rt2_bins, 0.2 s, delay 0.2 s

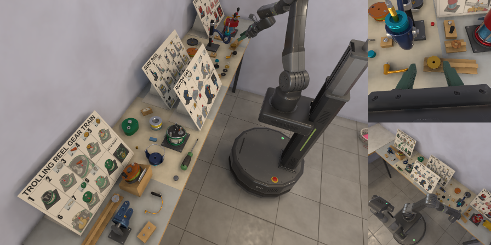R 455 -436 906, 70 -5 -71, -3 -100 4, 54. Base. Camera 228 1155 1822, 24 -59 -77, -92 -39 0

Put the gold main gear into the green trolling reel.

0 128 127 127 129 128 127 130 128 128 128
